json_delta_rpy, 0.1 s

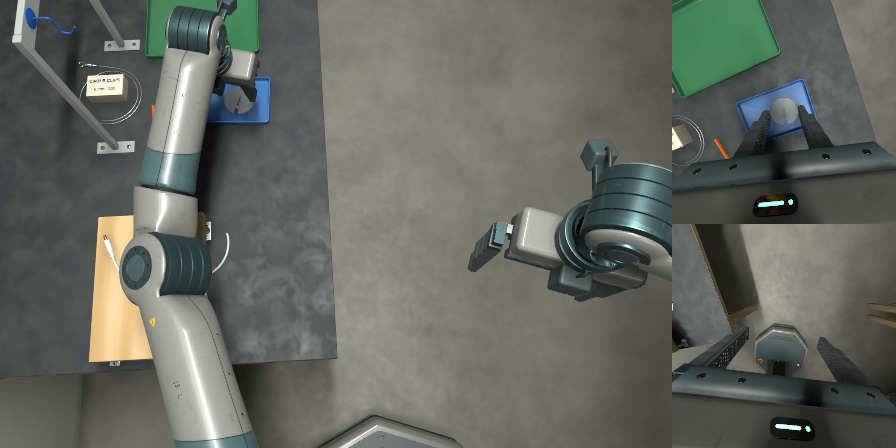R 521 42 294, 0 0 -100, 0 -100 0, 128. L 787 573 51, 22 2 -98, 8 -100 0, 53. Camera 322 245 986, 27 7 -96, 28 -96 0

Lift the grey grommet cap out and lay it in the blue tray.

{"left": {"position": {"x": -13.9, "y": -1.9, "z": 16.6}, "grip": 0.47}}
